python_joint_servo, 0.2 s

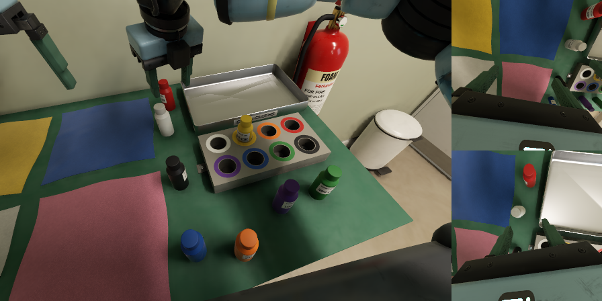R joints 145 9 -99 76 -77 77 -141, 597 21 154, 22 15 -96, 45 -89 -3, 61. L joints 136 38 -73 89 100 -115 55, 537 227 221, 0 0 -100, 0 -100 0, 110. Torso joints 296. Base. Head -12 52. Camera 221 -16 390, 60 -13 -79, -21 -98 0
right.servo_j([2.528, 0.160, -1.727, 1.322, -1.346, 1.340, -2.453])
right.gripper.move(0.061)
left.servo_j([2.376, 0.669, -1.271, 1.562, 1.747, -1.999, 0.957])
left.gripper.move(0.110)
torso.move(0.296)
base.move(0.000, 0.000, 0.000)
head.move(-0.210, 0.906)

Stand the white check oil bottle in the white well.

right.servo_j([2.499, -0.001, -1.740, 1.075, -1.307, 1.430, -2.461])
left.servo_j([2.376, 0.668, -1.271, 1.561, 1.748, -1.998, 0.958])
